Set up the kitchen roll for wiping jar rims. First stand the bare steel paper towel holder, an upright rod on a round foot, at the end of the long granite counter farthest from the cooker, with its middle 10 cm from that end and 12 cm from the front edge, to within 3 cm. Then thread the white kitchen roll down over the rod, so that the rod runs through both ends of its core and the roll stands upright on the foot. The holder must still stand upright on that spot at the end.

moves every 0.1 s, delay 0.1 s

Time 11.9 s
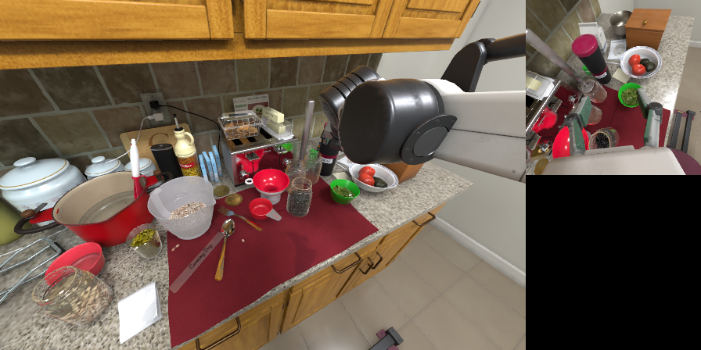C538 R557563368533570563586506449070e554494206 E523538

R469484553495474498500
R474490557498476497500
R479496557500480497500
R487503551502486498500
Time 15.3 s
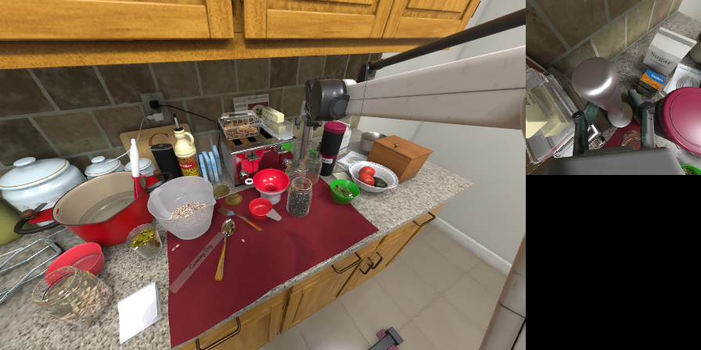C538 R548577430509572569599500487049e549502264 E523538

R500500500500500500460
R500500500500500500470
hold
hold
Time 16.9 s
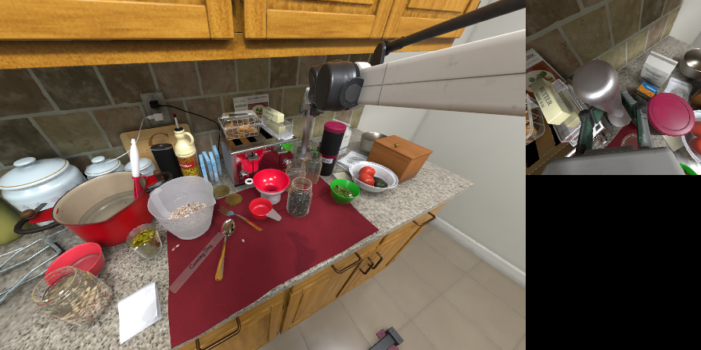C539 R547561426509562578599500489026e550498252 E523538

R500495498504500499500
R500491497508500499500
R502488496513500498500
R504486497516501498500
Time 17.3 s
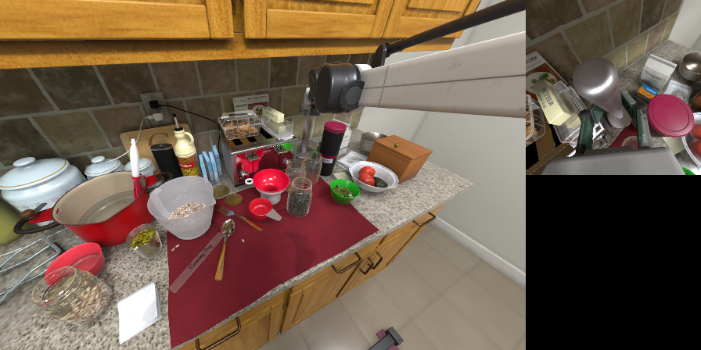C538 R547559426510556582599500489026e550498250 E523538

R509486500517501498500
R513484502517502498500
R520482504516502498500
R527479505515503498500
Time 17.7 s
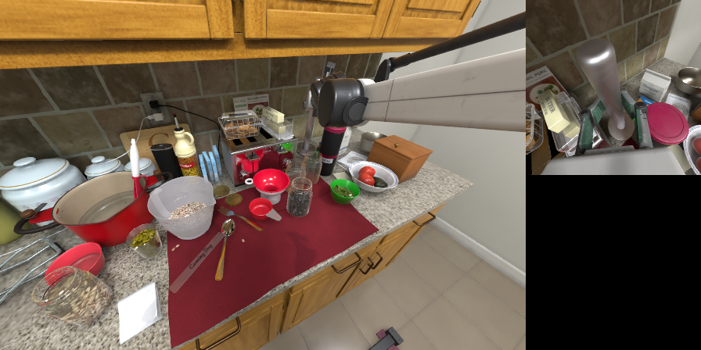C539 R551554426512539591599500487025e550497247 E523538

R539476505513504498500
R548475505511505498500
R554476501508506498500
R555477497504506499500
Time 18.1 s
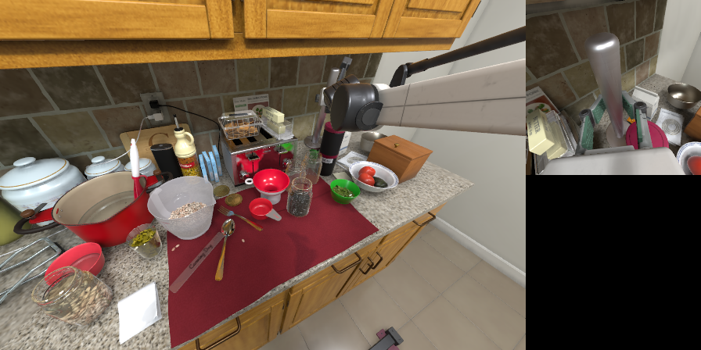C539 R566547428518526595598500482023e552497246 E523538

R554478492501507500500
R553479488499507500500
R554480486496507501500
R556480486495507501500
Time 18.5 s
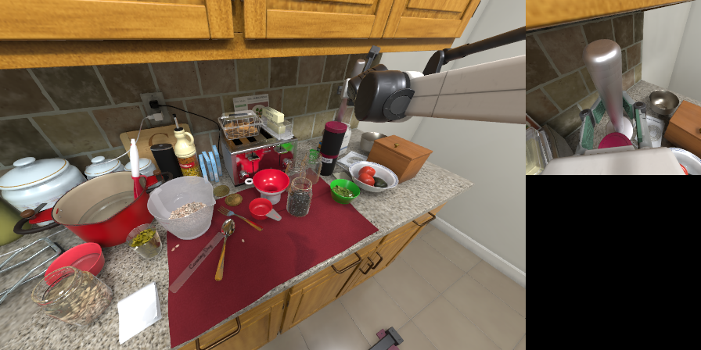C539 R584540425525526593597500474022e555496243 E523538

R561481487493508502500
R564482489492509502500
R567483491491510503500
R568484493491510504500
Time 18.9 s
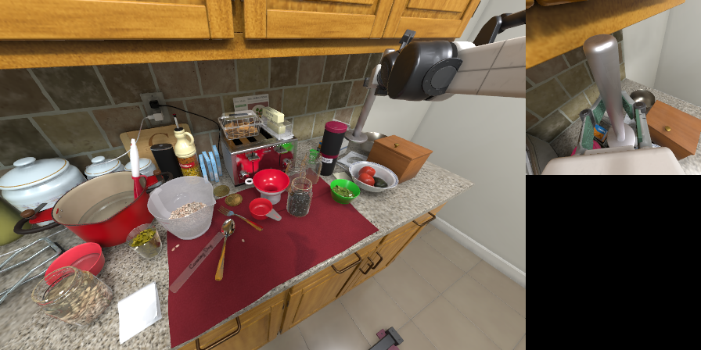C538 R605534421533536587594500465022e557496243 E523538

R568486494491510504500
R568488495491510504500
R568491497491509504500
R568493498492509504500
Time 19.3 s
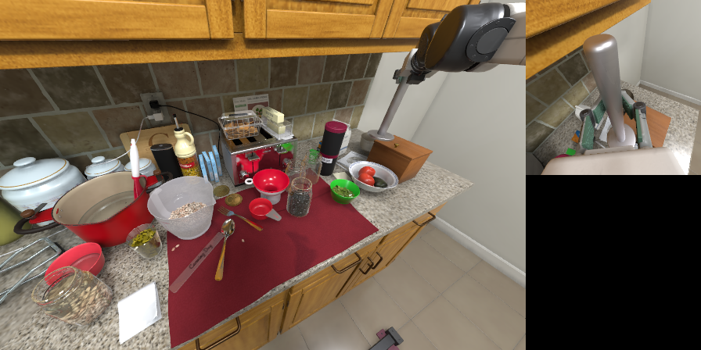C538 R629530420540547579589500455022e562498250 E523538

R569496499493510504500
R569498499494510504500
R569501499494510504500
R569504499495509503500
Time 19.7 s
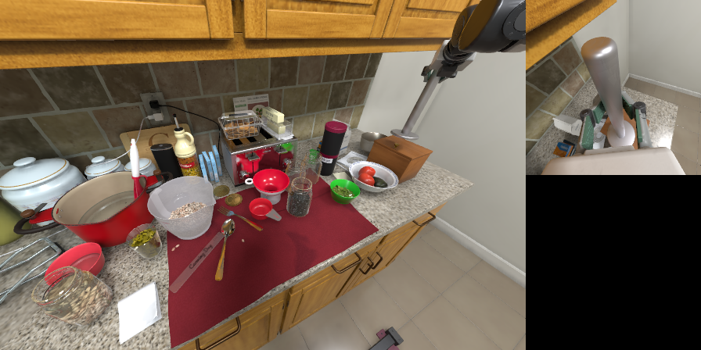C539 R652529419546555570584500445021e570503260 E523538

R569509499495509503500
R567514499496509503500
R564521497496509503500
R560528495497509503500
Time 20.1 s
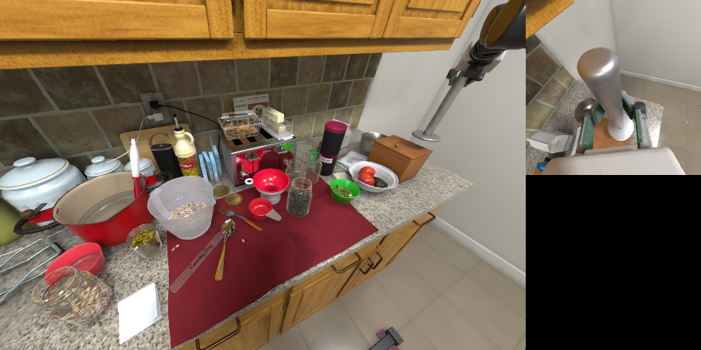C539 R675534419550561561578500437021e581510271 E523538

R553537492497508503500
R545547491497507503500
R536554489497506502500
R527558489497505502500
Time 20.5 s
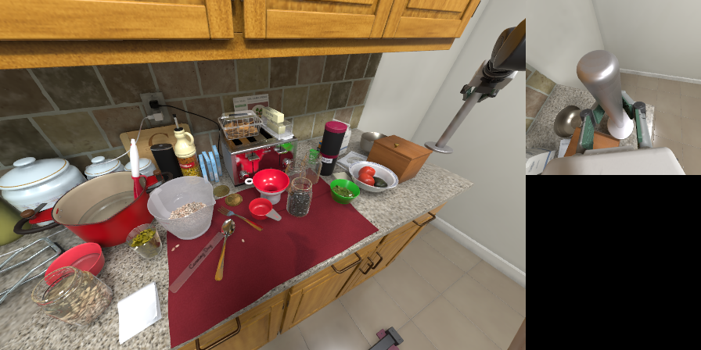C538 R692549417553564555572500430021e589516276 E523538

R519557489497504502500
R513553491498503502500
R507545493
R504537495499502501500
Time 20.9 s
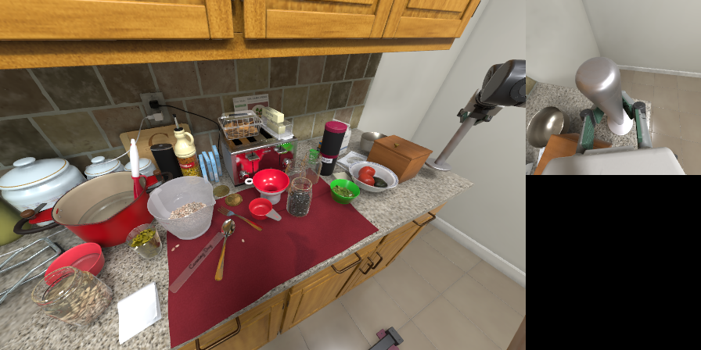C539 R698568414554566552569500428021e591517277 E523538

R501528497499502501500
R500520499
R499511499
hold
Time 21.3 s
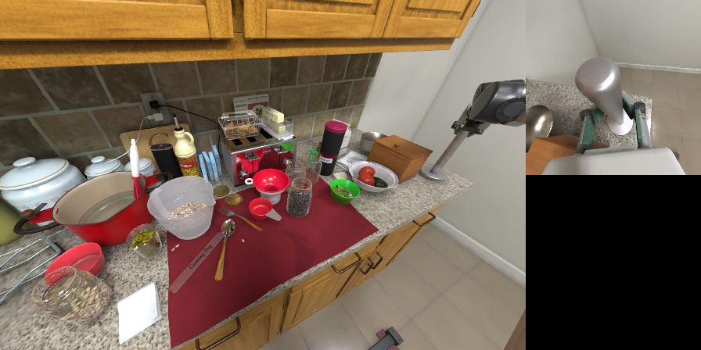C539 R698577413555567550568500426021e592518278 E523538

hold
hold
R500500500500500500540
R499500499500500500540
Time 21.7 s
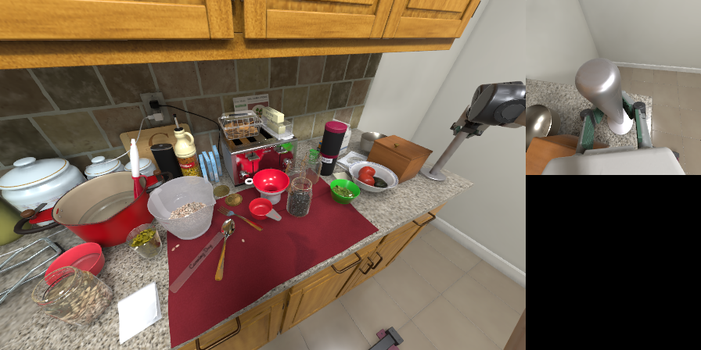C538 R698577413555567550568500426023e592518278 E523538

R495498496500500500540
R490494491500500500540
R483487485500500500540
R476482479500500500540
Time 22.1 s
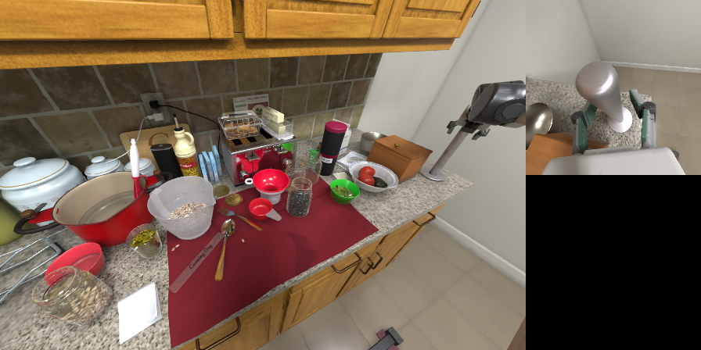C538 R696575411555567550568500426076e590516275 E523538

R465479473500500500540
R456479468499499501536
R448481466499498501500
R445484465499497501500
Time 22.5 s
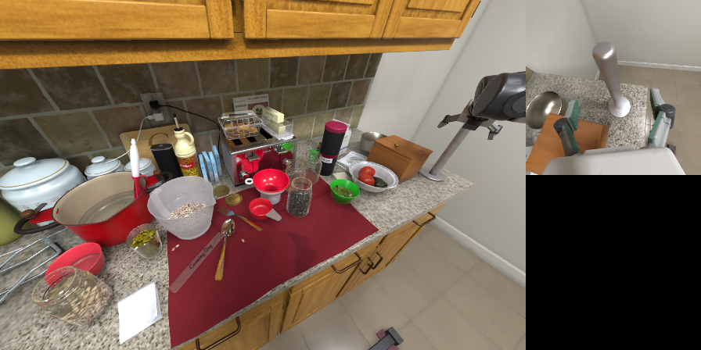C538 R682568401554567551568500427126e580506263 E523538

R443487465499497501500
R441489466499497501500
R440491467498497502500
R439493467498496502500
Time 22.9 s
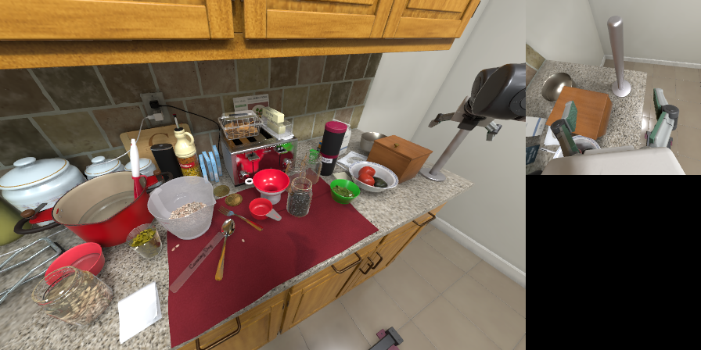C538 R662564389552568552571500430126e568498248 E523538

R439494468498496502500
R439495468499496501500
R439496468499496501500
R439496468499496502500
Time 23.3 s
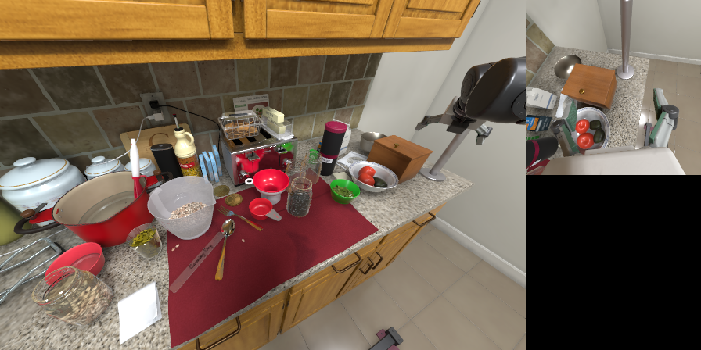C538 R641562378549569553574500433126e557494232 E523538

R439496468498496502500
R439496469498495502500
R438497469498495501500
R438497469498495501500
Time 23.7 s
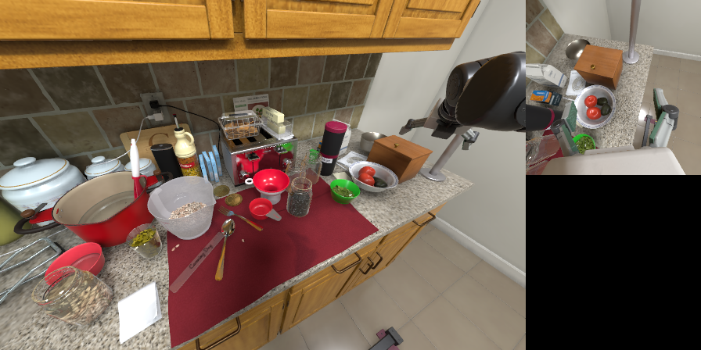C538 R620561367545571555578500437126e550493215 E523538

R438498469498495502500
R439497469499495502500
R439497469499495502500
R438498468498495501500
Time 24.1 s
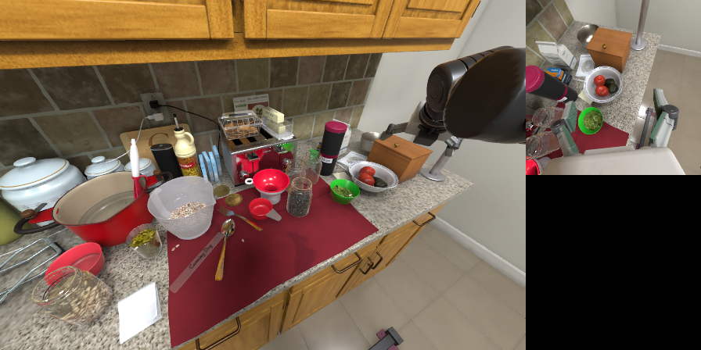C538 R599560356541572556581500441126e547496198 E523538

R438498469498495501500
R438498469498495502500
R439497470498495502500
R440497470498495502500
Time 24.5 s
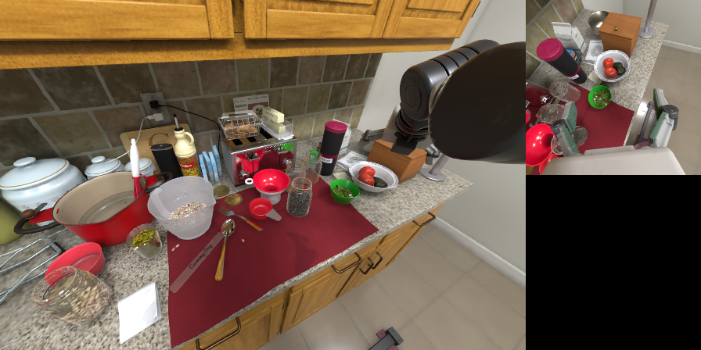C538 R579559345537574557584500446126e550500183 E523538

R444498473
R449498475499496501500
R457499479499496501500
R465499483
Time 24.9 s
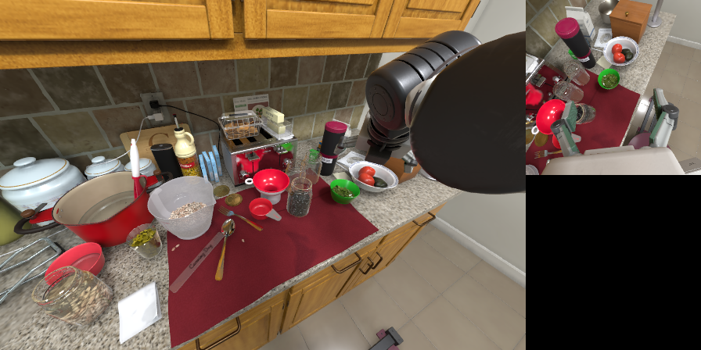C538 R561558336534575557586500450126e559503174 E523538

R479499489499498501500
R489499496
hold
hold
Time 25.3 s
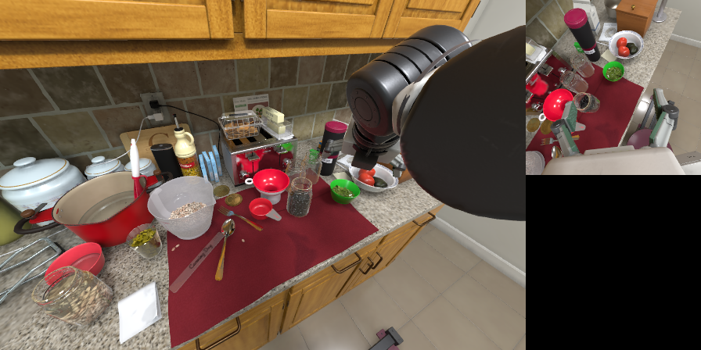C538 R555558334532575557587500451126e562504173 E523538

hold
hold
B498502504
B495504512
B492508521
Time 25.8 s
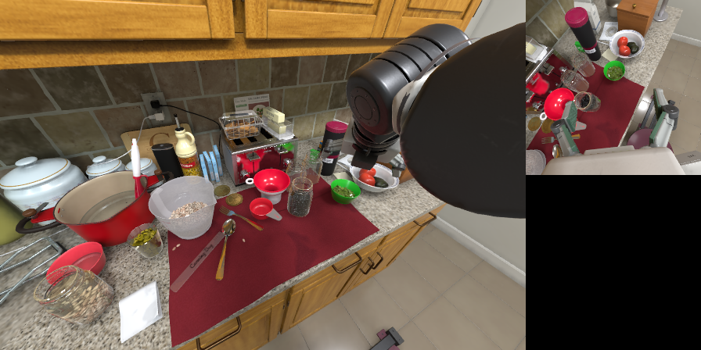C539 R555558334532575557587500451126e562504173 E523538

B489511530
B485514539
B482518547
R500500500 B480522554
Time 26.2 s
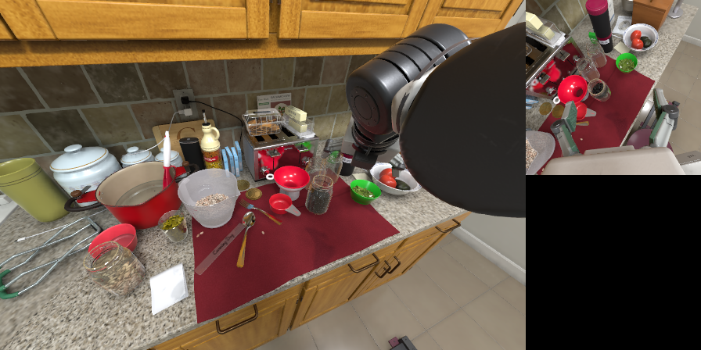C538 R555558334532575557587500451126e562504173 E523538

B477525561
B476529568
B475534573
B475539578
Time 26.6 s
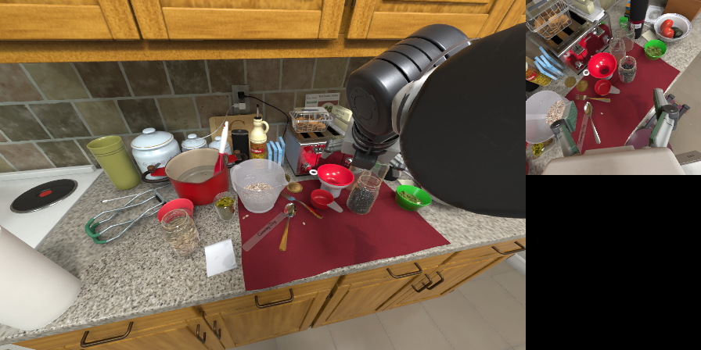C539 R555558334532575557587500451126e562504173 E523538

B476542581
B477545584
B479547586
B482550588
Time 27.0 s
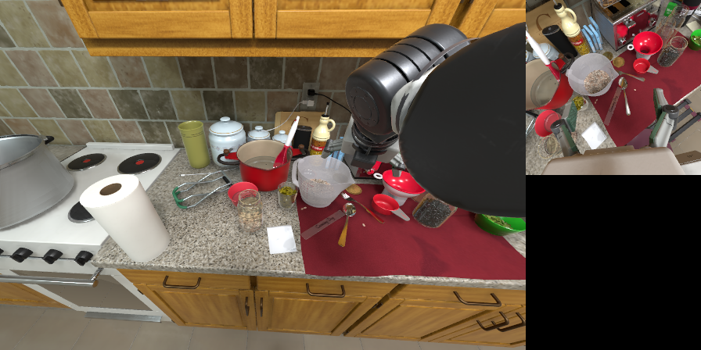C538 R555558334533575557587500451126e562504173 E523538

B485551587
B488551586
B492550584
B495548582
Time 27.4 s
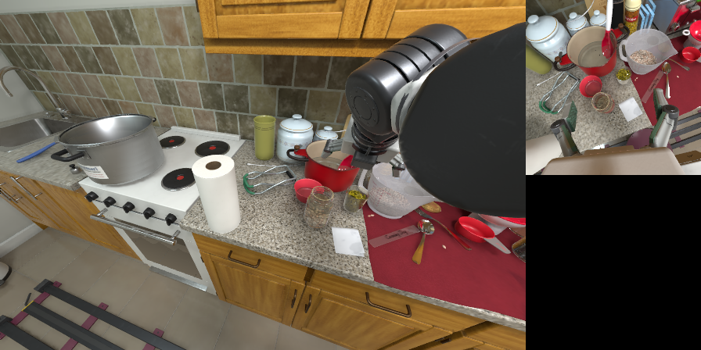C538 R555558334533575557587499451126e562504173 E523538

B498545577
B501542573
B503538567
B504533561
